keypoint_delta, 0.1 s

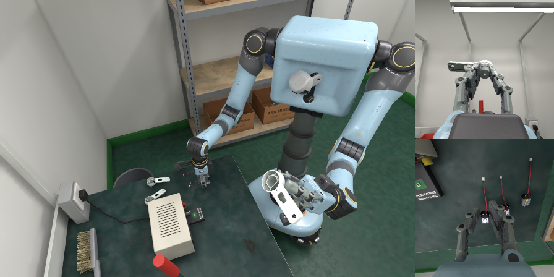R -89 901 635, 1 100 -2, -13 2 99, 20. L 105 395 269, -72 -66 -19, -30 5 95, 19. Camera 942, -5 70 71, 100 8 0

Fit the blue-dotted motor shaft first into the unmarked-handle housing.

R504464491501497494501501474 L500500500503499491497500509
